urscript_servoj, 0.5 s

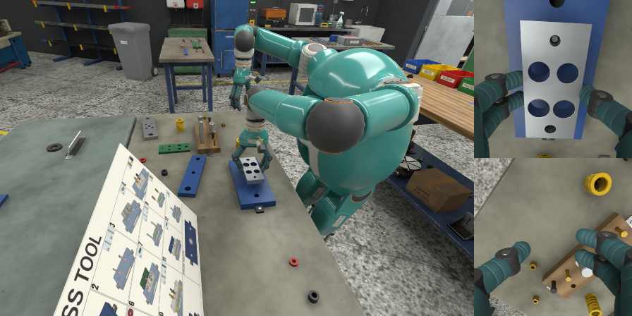R joints 94 72 -62 129 104 -93 34, 344 -180 169, 0 0 -100, 71 71 0, 45, tips 0 -32 146, 12 31 147, -12 30 146. L joints 98 58 -84 123 -89 78 86, 369 117 71, 1 1 -100, 100 0 1, 50, tips 0 33 145, 12 -34 146, -12 -34 146. Torso joints 472. Base. Camera 552 735 553, -17 -80 -57, -98 19 3
servoj([1.6327, 1.2537, -1.0900, 2.2532, 1.8199, -1.6244, 0.5979]) # right
rq_move(165) # right
set_thumb([0.000, -0.032, 0.146]) # right
set_index([0.012, 0.031, 0.147]) # right
set_middle([-0.012, 0.030, 0.146]) # right
servoj([1.7107, 1.0067, -1.4683, 2.1430, -1.5479, 1.3627, 1.4968]) # left
rq_move(154) # left
set_thumb([0.000, 0.033, 0.145]) # left
set_index([0.012, -0.034, 0.146]) # left
set_middle([-0.012, -0.034, 0.146]) # left
set_torso([0.472])
set_base([0.000, 0.000, 0.0000])

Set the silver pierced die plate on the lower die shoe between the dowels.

servoj([1.6318, 1.2538, -1.0904, 2.2536, 1.8197, -1.6238, 0.5977]) # right
rq_move(164) # right
set_middle([-0.012, 0.029, 0.146]) # right
servoj([1.6890, 0.9964, -1.4805, 2.1390, -1.5776, 1.3502, 1.5017]) # left
rq_move(185) # left
set_thumb([0.000, 0.005, 0.136]) # left
set_index([0.012, -0.012, 0.141]) # left
set_middle([-0.012, -0.012, 0.141]) # left
set_base([0.000, 0.000, -0.0002])
